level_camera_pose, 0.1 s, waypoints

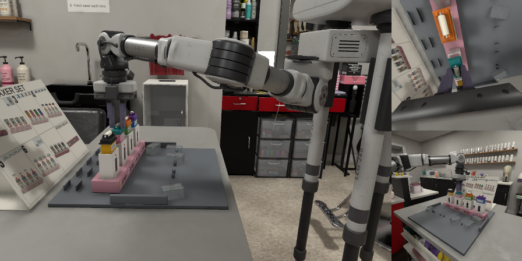R -223 214 847, 0 100 0, 100 0 -3, 20. Base. Camera 379, 1 26 96, 100 -2 0
R444554462500600500600500497020 B500500500

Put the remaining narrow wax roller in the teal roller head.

R444554462500600500600500498021
